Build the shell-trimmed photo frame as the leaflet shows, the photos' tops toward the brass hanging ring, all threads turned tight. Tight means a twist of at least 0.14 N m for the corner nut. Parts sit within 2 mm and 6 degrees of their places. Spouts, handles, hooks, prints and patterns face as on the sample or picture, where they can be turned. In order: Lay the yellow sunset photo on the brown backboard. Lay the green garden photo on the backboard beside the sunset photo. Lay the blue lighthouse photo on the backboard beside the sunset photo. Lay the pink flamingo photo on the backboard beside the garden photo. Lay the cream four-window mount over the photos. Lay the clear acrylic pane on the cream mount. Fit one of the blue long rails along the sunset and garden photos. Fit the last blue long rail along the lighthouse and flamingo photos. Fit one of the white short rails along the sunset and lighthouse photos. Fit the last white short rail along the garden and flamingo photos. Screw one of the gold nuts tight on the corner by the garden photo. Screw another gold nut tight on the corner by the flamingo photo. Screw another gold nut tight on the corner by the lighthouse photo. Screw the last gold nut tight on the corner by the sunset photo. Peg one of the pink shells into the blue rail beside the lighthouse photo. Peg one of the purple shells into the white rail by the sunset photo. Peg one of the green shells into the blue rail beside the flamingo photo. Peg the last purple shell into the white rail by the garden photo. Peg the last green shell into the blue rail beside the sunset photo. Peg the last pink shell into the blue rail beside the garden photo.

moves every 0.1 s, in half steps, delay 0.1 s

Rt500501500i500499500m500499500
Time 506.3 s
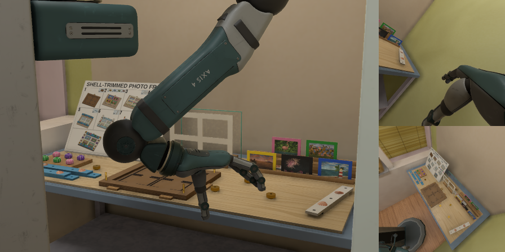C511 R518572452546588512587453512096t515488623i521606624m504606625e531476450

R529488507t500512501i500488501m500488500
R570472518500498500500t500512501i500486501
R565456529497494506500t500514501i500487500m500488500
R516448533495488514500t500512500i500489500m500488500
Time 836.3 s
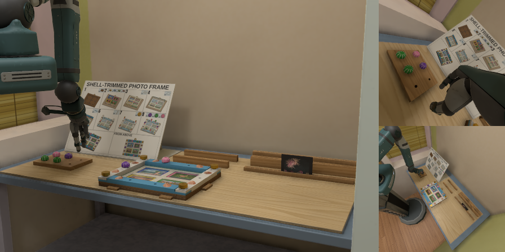C511 R399588633503600500508499600024t515519624i516574626m506543574e402447603

R376514557500470500500
R411526539500480500500
R450536520501490501500
R481528507
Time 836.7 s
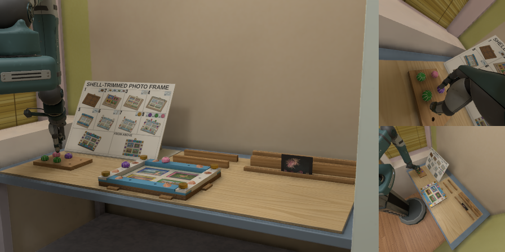C511 R378594643502600500489500599024t515519624i516574626m506543574e384453606

R493512502
R497502500500500500500
hold
hold
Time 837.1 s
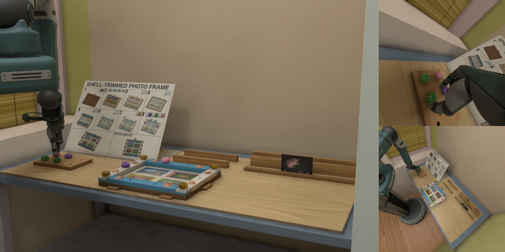C511 R377595643502600500489500599024t515519624i516574626m506543574e384455606

R500512500
R501524499
R500530497
R500526500
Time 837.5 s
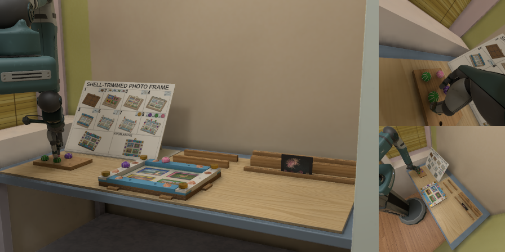C511 R377599643502600500489500599024t515519624i516574626m506543574e384459607

R499518499
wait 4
R501500499
hold
R501498499
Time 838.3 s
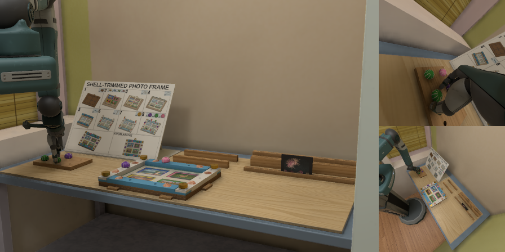C511 R377601643502600500489500599024t515519624i516574626m506543574e383461608

hold
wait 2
Rt500505500i500494500
hold
Ri500494500
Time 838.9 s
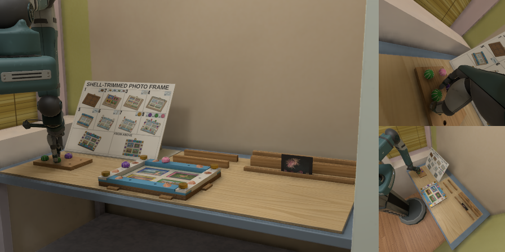C511 R377601643502600500489500599020t515522624i516571626m506543574e384461608

Rt500504500i500494500
Rt500504500i500494500
Rt500504500i500494500
Rt500503499i500495498
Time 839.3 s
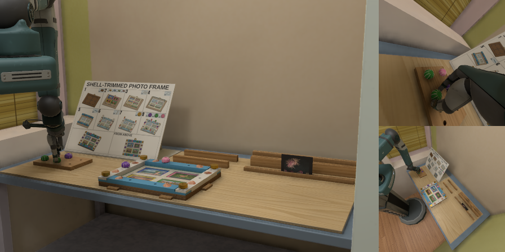C511 R377601643502600500489500599014t515525624i516565626m506543574e384461608

Rt500510497i501489496m500500498
Rt501517495i502483494m501500497
Rt502519495i503483494
Ri503483494m500500497
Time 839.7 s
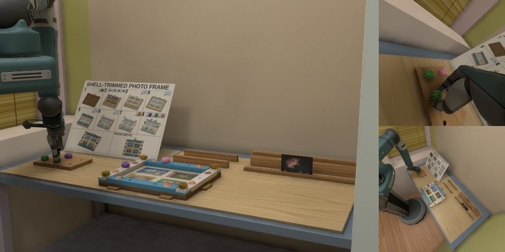C511 R377601643502600500489500599012t515526624i515563625m506543572e384461608

Rm500500497
Rm500500497
Rm500500497
hold
